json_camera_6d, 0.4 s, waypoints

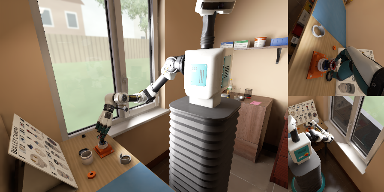R -237 225 773, -42 90 12, 26 25 -93, 24, tips 14 18 124, 15 70 125, 7 45 66, -10 41 59, -21 41 53. Base. Camera 520, -5 -96 -28
{"arm": {"position": [-0.237, 0.225, 0.773], "rotation": [0.871, 0.357, 0.338, 0.261, 0.247, -0.933], "gripper": 0.024, "thumb": [0.014, 0.018, 0.124], "index": [0.015, 0.070, 0.125], "middle": [0.007, 0.045, 0.066], "ring": [-0.010, 0.041, 0.059], "little": [-0.021, 0.041, 0.053]}, "base": [0.000, 0.000, 0.000]}

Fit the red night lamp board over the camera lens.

{"arm": {"position": [-0.237, 0.235, 0.776], "rotation": [0.871, 0.357, 0.338, 0.261, 0.247, -0.933], "gripper": 0.009, "thumb": [0.015, 0.023, 0.123], "index": [0.016, 0.066, 0.124], "middle": [0.007, 0.044, 0.067], "ring": [-0.010, 0.041, 0.059], "little": [-0.021, 0.041, 0.054]}, "base": [0.000, 0.000, 0.000]}
